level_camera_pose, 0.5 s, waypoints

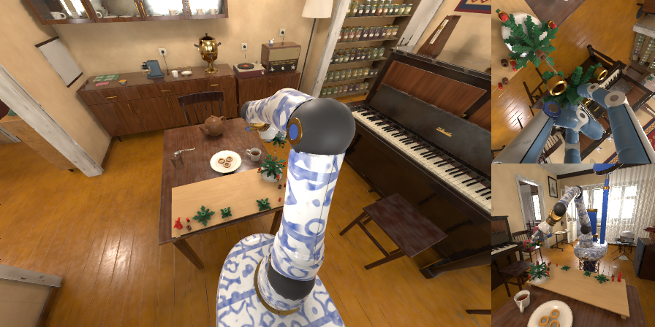R 143 473 606, 49 76 43, 57 -65 50, 26, tips 0 28 102, 16 7 147, -16 7 147. Base. Head -18 47. Camera 777, 0 73 68, 100 0 0
R536618401549576543557435550026t500500500i500500500m500500500 B500500500 E500500

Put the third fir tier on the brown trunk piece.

R536643401548576543558435550011t500500499i490498496m510498496
